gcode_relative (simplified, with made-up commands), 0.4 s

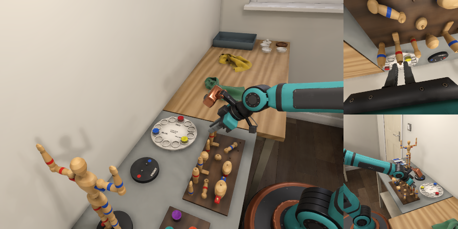R 506 -34 102, 63 8 -77, -13 99 0, 16. Camera 324 562 679, 41 -66 -63, -88 -48 -7

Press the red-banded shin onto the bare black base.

G91 G1 X0.5 Y0.3 Z0.4 A0.0 B0.0 C0.0 S0.0
